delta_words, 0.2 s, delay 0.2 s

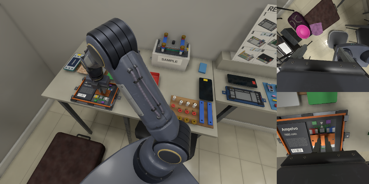R -203 635 443, 0 100 0, 97 0 -25, 13. L -506 310 -66, 0 100 0, 81 0 59, 110. Base. Head -36 56. Camera 674, 0 83 56, 100 0 0

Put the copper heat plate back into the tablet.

R down 6 close 13 L right 0 tipaway 0
